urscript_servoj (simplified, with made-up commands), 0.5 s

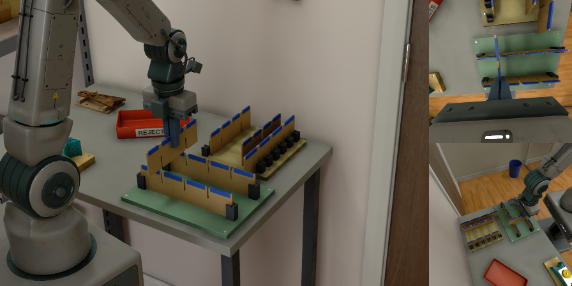R joints 0 11 8 129 -2 41 0, 422 45 115, 0 0 -100, 16 -99 0, 2. Torso joints 474. Base. Camera -489 -968 869, 62 61 -49, 68 -73 -4
servoj([0.0073, 0.1853, 0.1420, 2.2454, -0.0383, 0.7078, -0.0043])
rq_move(250)
set_torso([0.474])
set_base([0.000, 0.000, 0.0000])

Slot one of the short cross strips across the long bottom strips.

servoj([0.0059, 0.2248, 0.1389, 2.2455, -0.0432, 0.6775, -0.0022])
rq_move(255)
